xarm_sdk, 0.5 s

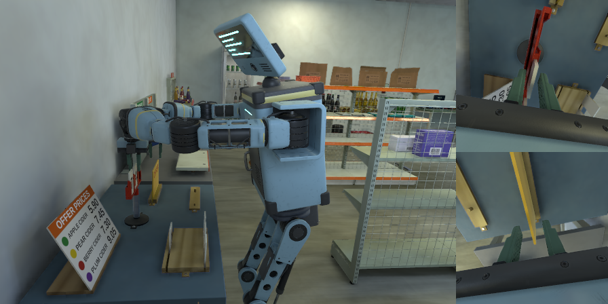R 520 -302 201, 1 0 -100, 100 1 1, 35. L 561 -6 233, 0 -9 -100, -100 0 0, 22. Base. Camera 313 1137 619, -11 -96 -26, -99 10 4
right.set_servo_cartesian([520.4, -301.9, 200.5, 179.4, 0.2, 90.5])
right.set_gripper_position(267)
left.set_servo_cartesian([561.4, -6.3, 233.4, -180.0, -5.1, -89.9])
left.set_gripper_position(167)
base.move(0.0, 0.0, 0.0)

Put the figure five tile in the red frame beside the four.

right.set_servo_cartesian([520.4, -302.0, 200.2, 179.4, 0.2, 90.5])
left.set_servo_cartesian([522.6, 26.3, 274.6, -180.0, -6.9, -90.0])
left.set_gripper_position(229)
